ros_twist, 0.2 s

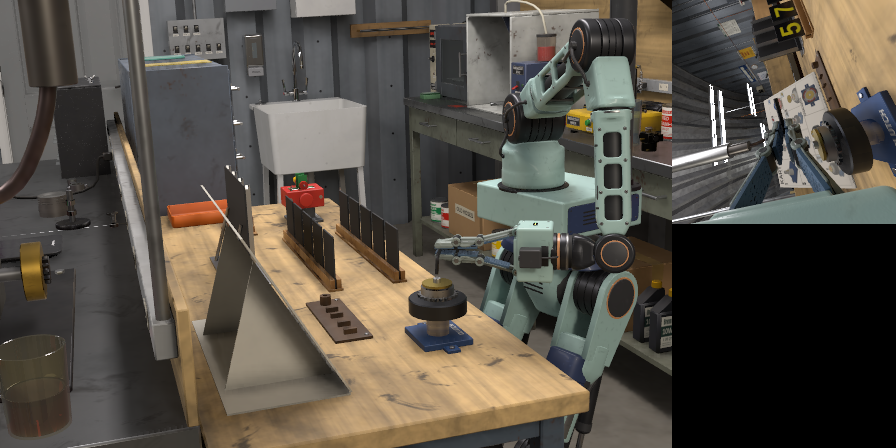R 406 199 991, 71 -70 -1, 0 1 -100, 6. Base. Camera 1286 1398 1419, -47 -85 -24, -87 49 -5

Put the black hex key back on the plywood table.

twist: {linear: {x: 0.010, y: 0.007, z: 0.054}, angular: {x: 0.00, y: 0.00, z: 0.02}}
gripper: {position: 0.000}
cmd_vel: {linear: {x: 0.000, y: 0.000}, angular: {z: 0.00}}
